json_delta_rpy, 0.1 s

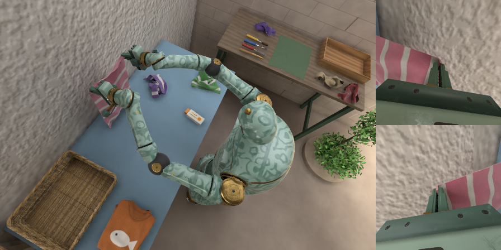R 811 -125 432, 94 0 -34, -34 0 -94, 3. L 809 118 434, 94 0 -33, 33 0 94, 4. Base. Camera 295 417 1148, 8 -43 -90, -90 -42 12

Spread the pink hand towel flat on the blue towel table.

{"right": {"position": {"x": -8.4, "y": 0.5, "z": -5.5}, "rotation": {"roll": 0.3, "pitch": 1.2, "yaw": -0.1}, "grip": 0.00}, "left": {"position": {"x": -9.0, "y": -0.2, "z": -6.4}, "rotation": {"roll": -0.2, "pitch": 1.3, "yaw": 0.1}, "grip": 0.00}}
